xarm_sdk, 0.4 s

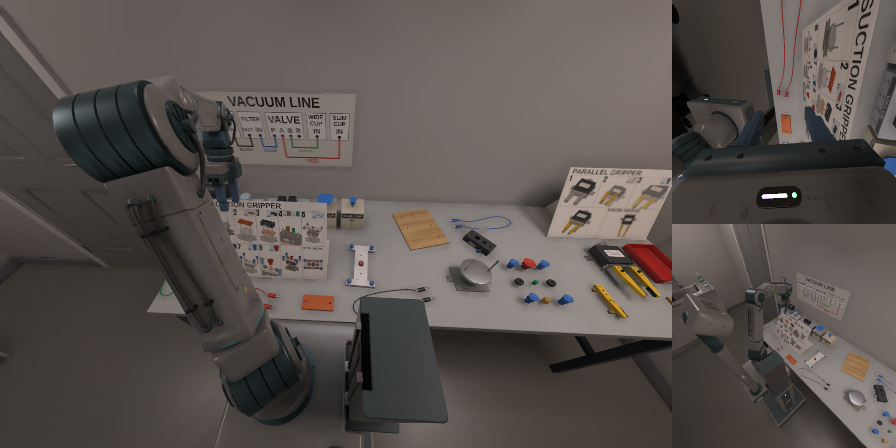R 259 -389 345, 0 37 -93, 1 -93 -37, 59. Base. Head -87 48. Camera -72 72 789, 3 -66 -75, -100 -5 0
arm.set_servo_cartesian([259.0, -388.8, 345.3, -158.4, -0.2, 0.3])
arm.set_gripper_position(453)
base.move(0.0, 0.0, 0.0)
head.move(-87.0, 48.4)

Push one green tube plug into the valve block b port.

arm.set_servo_cartesian([218.0, -472.4, 314.7, -152.6, 0.0, 0.3])
arm.set_gripper_position(360)
base.move(0.2, 0.0, 0.0)
